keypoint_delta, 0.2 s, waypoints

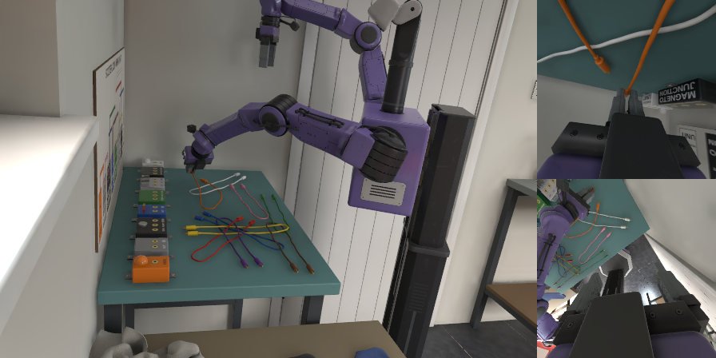R 4 96 1594, 0 100 0, 22 0 98, 94. L -226 483 1523, -31 71 63, -90 0 -44, 10. Base. Camera 1349, 3 31 95, 99 -11 0

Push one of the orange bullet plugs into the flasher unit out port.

R500500499500500501500499501 L489444462534519493518519480 B500500500
